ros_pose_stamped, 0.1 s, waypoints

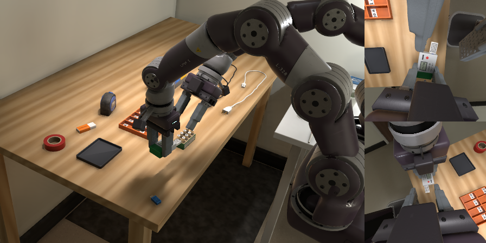R 465 131 171, 8 61 -78, 99 -12 0, 46. L 482 204 114, -2 -10 -99, -100 9 1, 39. Camera 16 866 731, 44 -71 -55, -81 -58 11
right_pose: {position: {x: 0.4647, y: 0.1310, z: 0.1707}, orientation: {x: -0.707, y: -0.627, z: -0.246, w: 0.217}}
right_gripper: {position: 0.0460}
left_pose: {position: {x: 0.4817, y: 0.2038, z: 0.1140}, orientation: {x: 0.675, y: -0.736, z: 0.031, w: 0.042}}
left_gripper: {position: 0.0388}

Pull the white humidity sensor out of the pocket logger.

right_pose: {position: {x: 0.4652, y: 0.1338, z: 0.1707}, orientation: {x: -0.709, y: -0.625, z: -0.245, w: 0.216}}
left_pose: {position: {x: 0.4817, y: 0.2039, z: 0.1180}, orientation: {x: 0.662, y: -0.747, z: 0.031, w: 0.043}}
left_gripper: {position: 0.0284}
